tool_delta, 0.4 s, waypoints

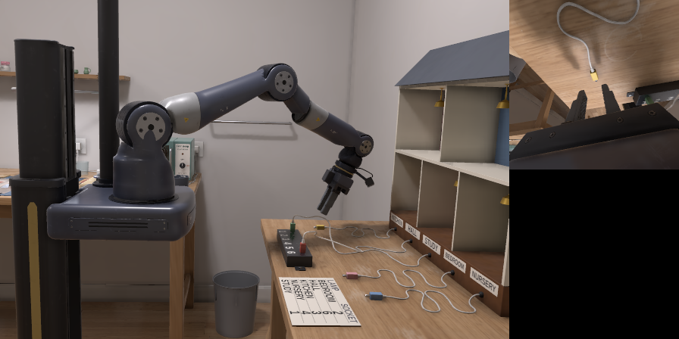R 219 314 1389, -43 90 -1, 13 5 -99, 31. Base. Camera 1158, 0 14 99, 100 -3 0

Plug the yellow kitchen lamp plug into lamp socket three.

R508500515494490500500 B500500500
